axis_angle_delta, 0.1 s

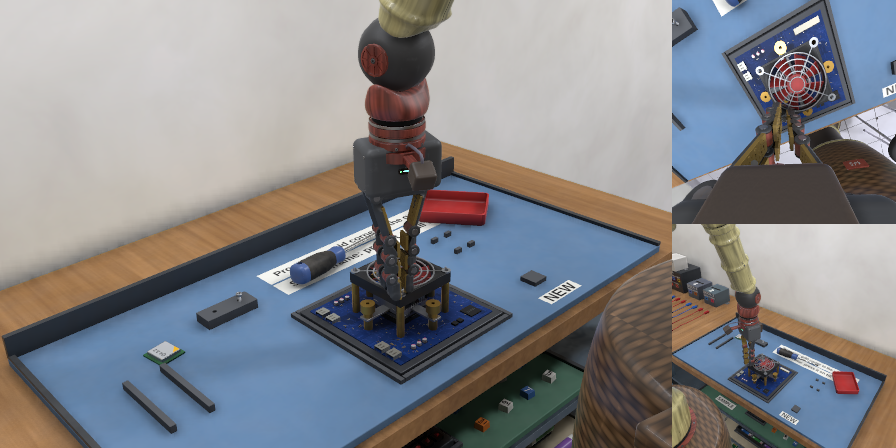R 429 161 102, 0 0 -100, -18 -98 0, 8. Camera -304 622 596, 80 -41 -43, -48 -88 -4

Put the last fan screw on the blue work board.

position: 0.0 0.2 0.1; rotation: 0.00 -0.01 1.00 21.8; gripper: 0.0
